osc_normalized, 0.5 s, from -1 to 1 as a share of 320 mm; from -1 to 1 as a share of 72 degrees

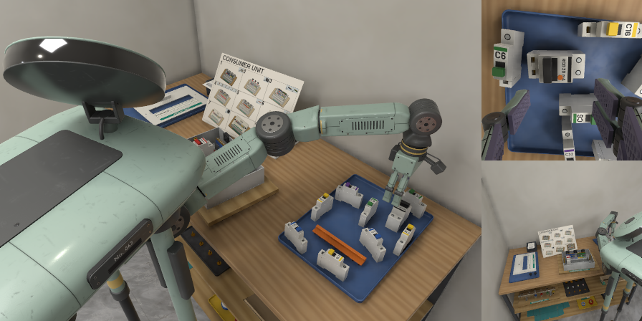R 644 -503 124, -1 1 -100, -98 20 1, 68. Base. Camera -183 -508 829, 65 42 -63, 51 -86 -4

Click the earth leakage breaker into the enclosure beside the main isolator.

[0.002, -0.034, -0.020, 0.004, -0.001, 0.004, -0.14, 0.000, 0.000, 0.000]
